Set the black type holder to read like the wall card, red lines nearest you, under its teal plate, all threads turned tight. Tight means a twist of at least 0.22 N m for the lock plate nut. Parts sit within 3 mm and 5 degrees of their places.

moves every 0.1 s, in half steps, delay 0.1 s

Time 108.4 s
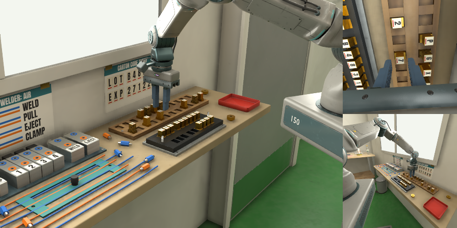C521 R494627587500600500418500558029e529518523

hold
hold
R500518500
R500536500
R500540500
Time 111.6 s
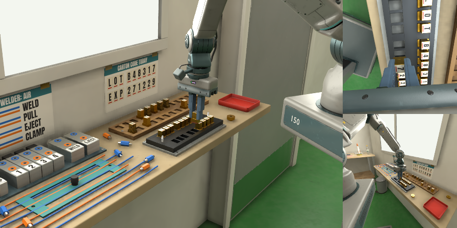C521 R521624562500600500419500558015e541498506

R498544498
R500534500
R500526500
R500520500
hold
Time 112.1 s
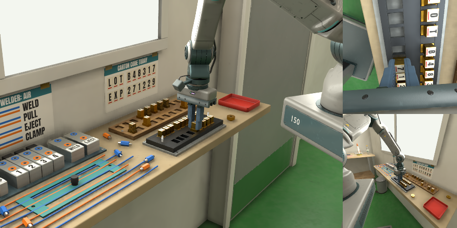C521 R521633562500600499419500558015e537504510

hold
R500502500
hold
R500502500500500500514
hold
hold
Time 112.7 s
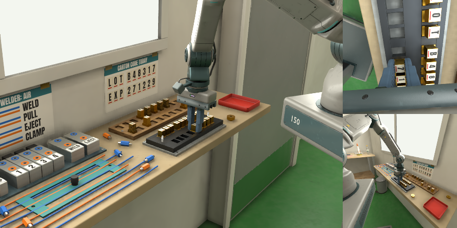C521 R521634561500600499419500558028e536504511

hold
R498498500
R498474500
R495450503
R473448510
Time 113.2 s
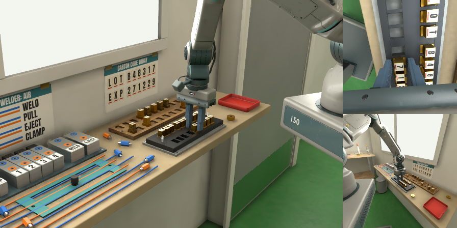C521 R521631562500600500419500558029e537503510

R442464518
R410484527
R390496533
R381504537e460568512
R385508538
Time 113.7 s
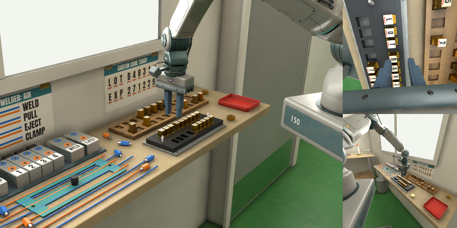C521 R501624568500600499419500558029e535507509

R408512529
R437514519
R467510509
hold
hold
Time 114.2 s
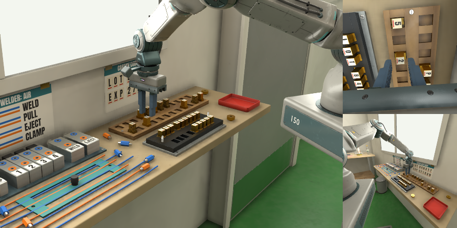C521 R484627573500600499419501558029e528520514

hold
hold
R500520500502500500500
R500536502
R498538500
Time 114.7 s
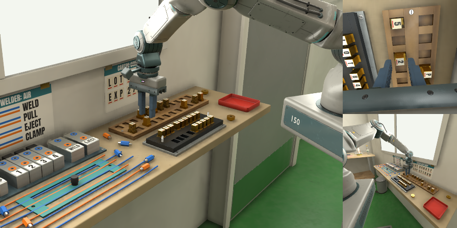C521 R484629573500600500419500558029e528521514

R498524502
R500512500
hold
hold
R500500500500500500471
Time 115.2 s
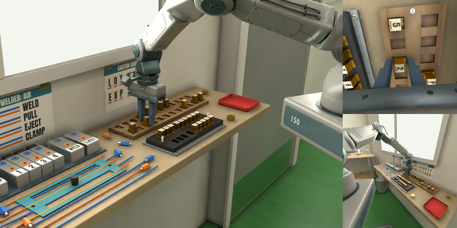C521 R484634573500600500419500558029e527524515

hold
hold
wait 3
R500466500
R505438497
R526434487
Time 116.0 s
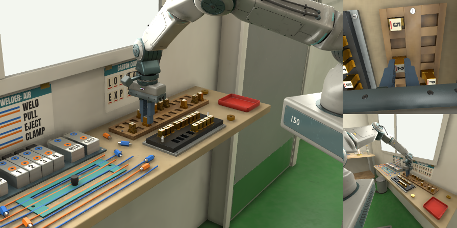C521 R484632574500600500419500558015e527523514

R556456474e528444466
R582478463e533442461
R601492453e537440462
R610502449e538440468
R606504450e538446476
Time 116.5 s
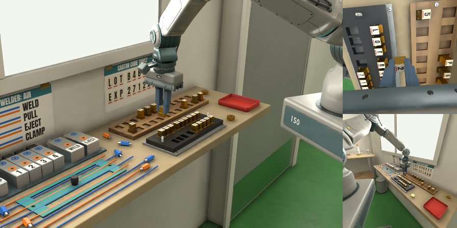C521 R499622566499600501419499558015e535508507

R586508460e530460486
R560508473e519478494
R530506488e507490496
Re502498500
hold
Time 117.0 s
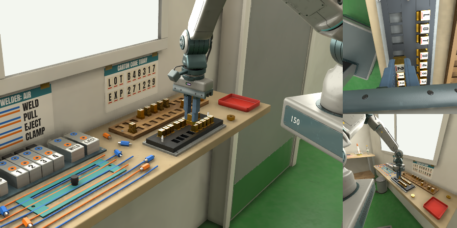C521 R518624557500600500419500558015e542499503

hold
R500520500
R500538500498500502500
R500544500
R500534500
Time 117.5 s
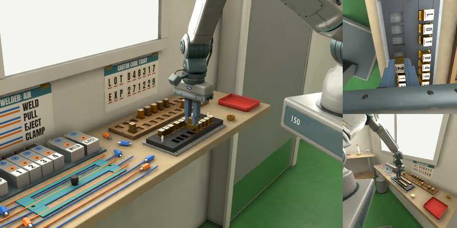C521 R518628557500600500419500558015e540501505

R500526500
R500520500
hold
R500502500
hold
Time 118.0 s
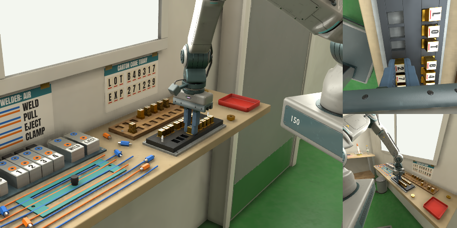C521 R518634557499600500419500558015e537504507

hold
R500502500500500500514
hold
hold
hold
R500488500
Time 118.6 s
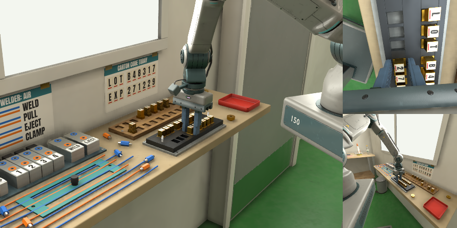C521 R518634557499600500419499558029e537505507

R500460500
R487446509
R466454525
R440476547e481526506
R417490564
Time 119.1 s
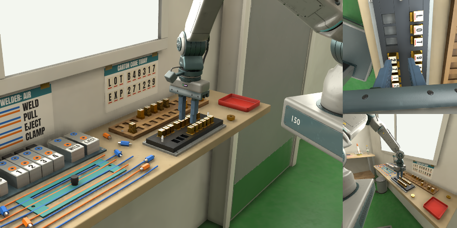C521 R513625561499600500419499558029e540501506

R404498571
R401500575
R403502575
R403506575502500500500
R413510565
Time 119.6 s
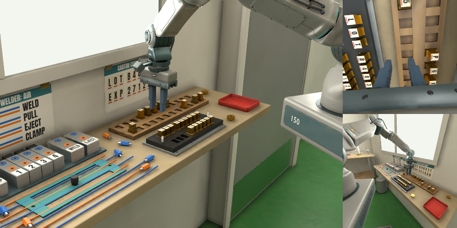C521 R490624579500600499419500558029e530515516

R434514548
R461512528
R484506511
hold
hold
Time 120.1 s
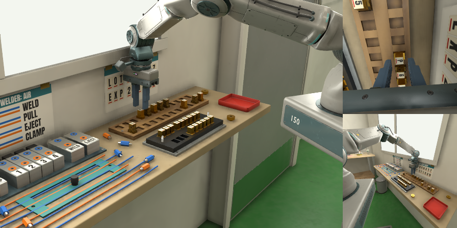C521 R478627588500600500419500558029e526527526

R500520500
R500536500
R500540502
R500524502e495520497
R500512500e497512496
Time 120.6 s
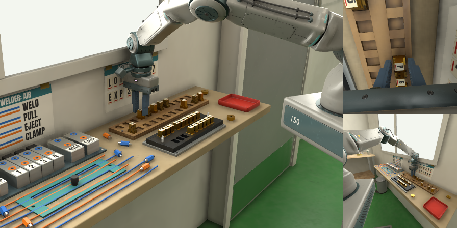C521 R478633588500600500419500558029e525530527

hold
hold
R500500502500500500471
R500500500
hold
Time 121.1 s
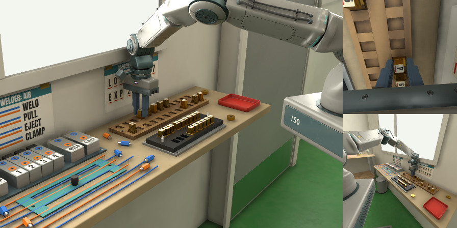C521 R478634588500600500419500558015e525532527

hold
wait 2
R502466500
R505438497
R520432478
R542456455
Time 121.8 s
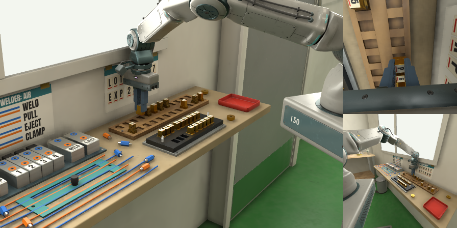C521 R478628588500600500419500558015e526528526

R564478432
R581492418e530438426
R588500410e534440426
R587500409e537444431
R587502409
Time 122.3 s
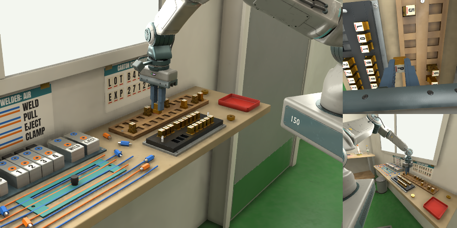C521 R494622571499600500419499558015e533511510

R584506413
R567508431
R546508454
R522506477
hold
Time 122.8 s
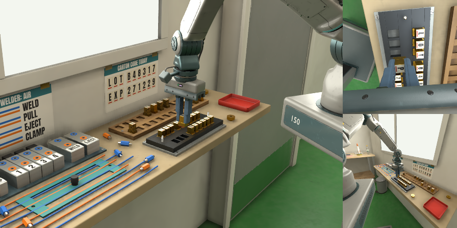C521 R512623552499600501419499558015e542500498

hold
R500500500
R500502500
R500518498
R498534498
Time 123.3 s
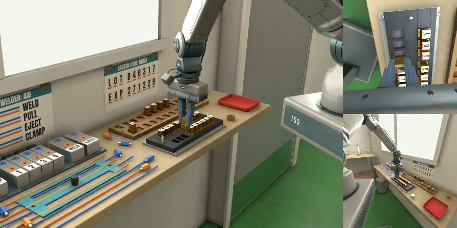C521 R513624551500600500419500558015e542500498

R498540498
R498534500
R500526500498500502500
R500520500
R500510502
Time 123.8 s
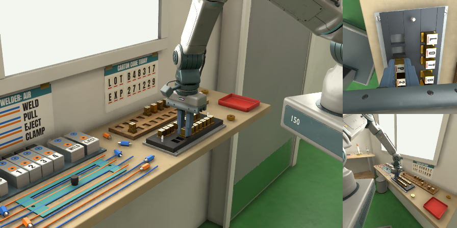C521 R513633550499600500419499558015e538505501

R500504500
hold
hold
R500500500500500500514
hold
hold
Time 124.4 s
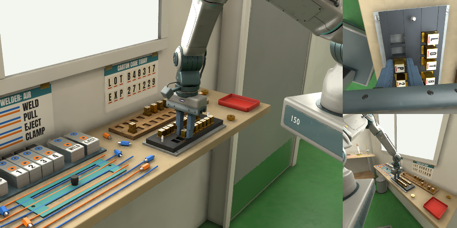C521 R513634551499600500419500558029e537505502

hold
R500486500e506496489
R500460500
R494446511
R483456534
R468476564
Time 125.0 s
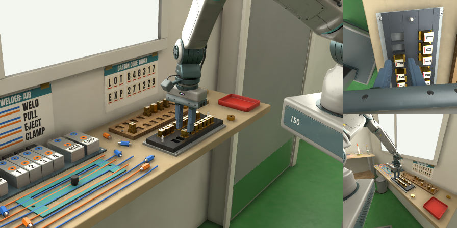C521 R513627551499600500419499558029e540502499

R456492585
R453498598
R451500600
R451500600
R449500600e470552563
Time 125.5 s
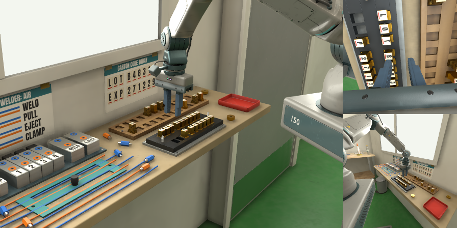C521 R502624572499600500419500558029e534508512

R449502600
R449506598
R457510587
R469512566502500500500
R479512539
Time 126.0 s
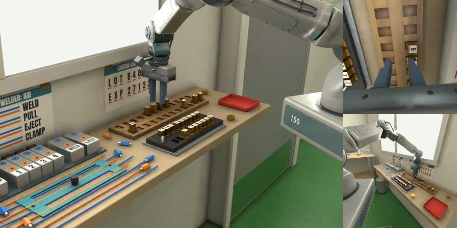C521 R490625597500600499419500558029e528522530

hold
hold
hold
hold
R502518500
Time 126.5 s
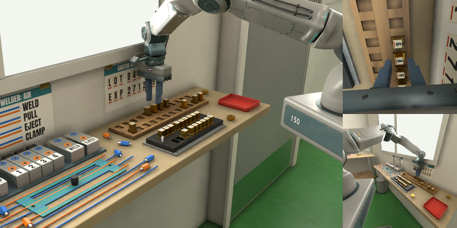C521 R488627602500600500419500558029e527526535

R502536500
R502538500
R500526500
hold
R500504500
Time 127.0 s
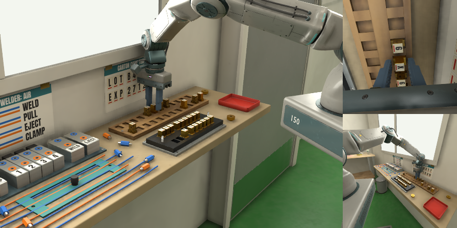C521 R488633602500600500419500558029e527530536

hold
R500500500500500500471
hold
hold
hold
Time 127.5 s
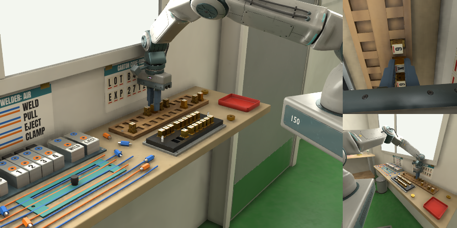C521 R488634602500600500419500558015e527530536

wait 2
R502468500
R503438495
R511432473
R522456447e511450447
R532478418e512452428
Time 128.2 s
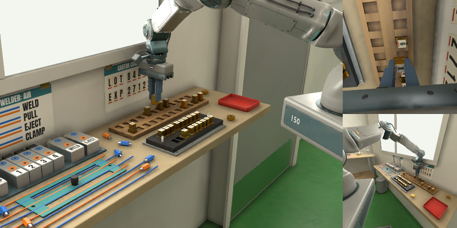C521 R490624599499600500419499558015e528523533

R539492400e516452419
R543498393e522450418
R545500391e525454421
R545500393e529456425
R543500391e532460428
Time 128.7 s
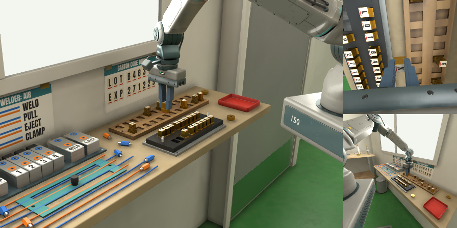C521 R499622573499600500419499558015e533510513

R543504393e535464432
R542506397e536468435
R534508417e529478451
R523508442e518486468
R510506471e509494482
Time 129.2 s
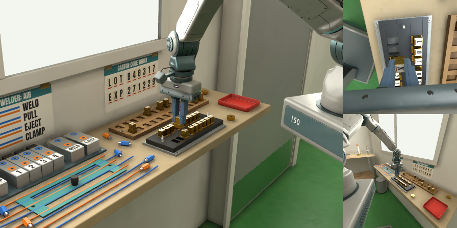C521 R509623548500600501419499558015e541501496

R504502491
hold
hold
hold
R500518500498500500500
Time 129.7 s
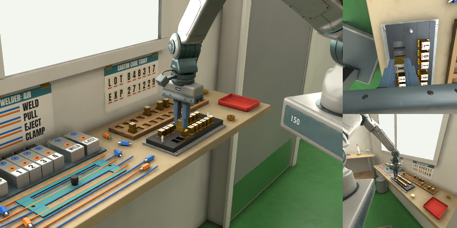C521 R510624546500600500419500558015e542501494

R500536500
R498542502
R500534500
R502526500
R500520502
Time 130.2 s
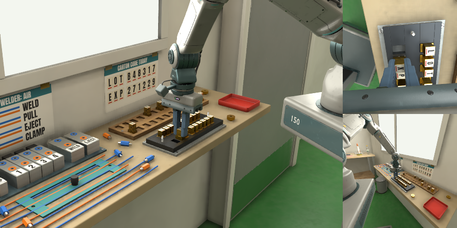C521 R510632546499600499419500558015e539505497

R500512500
hold
hold
R500500500500500500514
hold
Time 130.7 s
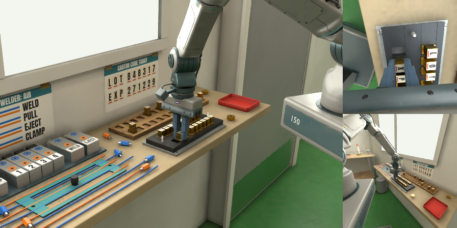C521 R510634546499600499419500558016e538507497

hold
hold
R500486500
R500458500
R503446516
R509458543
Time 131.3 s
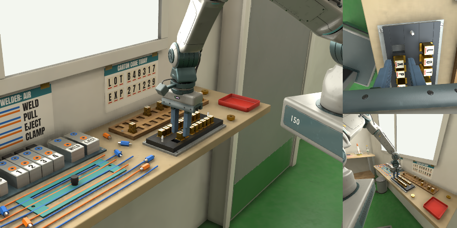C521 R510629546499600499419500558029e539504497

R516478578
R520490606e481506567
R525496619e477514578
R525500623e478518584
R524500626
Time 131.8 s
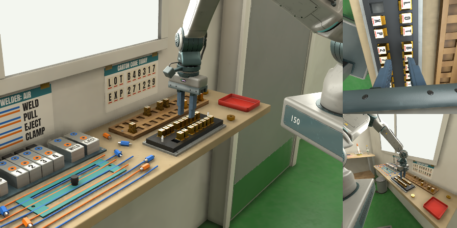C521 R515624570500600499419500558029e538502509

R525500623
R523500624
R525500623
R524500626
R525500623
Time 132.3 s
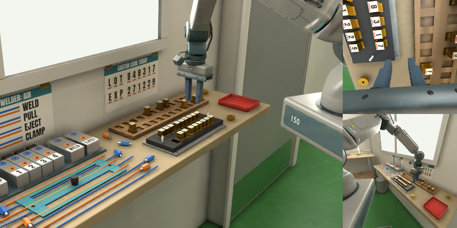C521 R522624602500600499419500558029e535508533

R523502624e506540587
R523506624e508548586
R520510608
R517512582502500502500
R510510547
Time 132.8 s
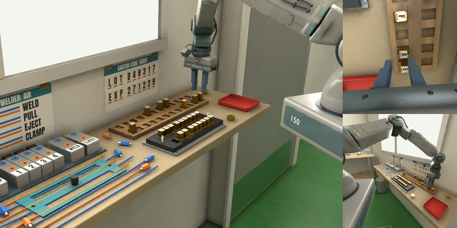C521 R528626632500600499419501558029e537519556

R504506520
R501502504
hold
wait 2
R502518498
R502536498
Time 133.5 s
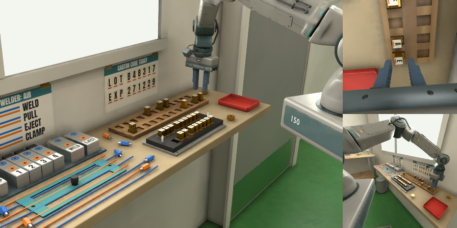C521 R529627636499600500419499558029e538522561

R502538500
R500524500
R502512500
hold
hold
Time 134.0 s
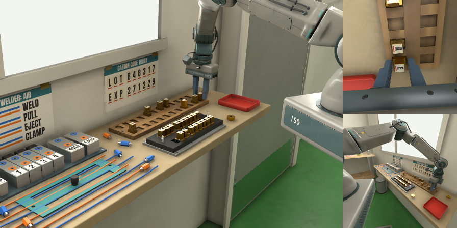C521 R529634635499600500419499558029e538526562

R500498500500500500471
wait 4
R500500500
hold
hold
R500466500
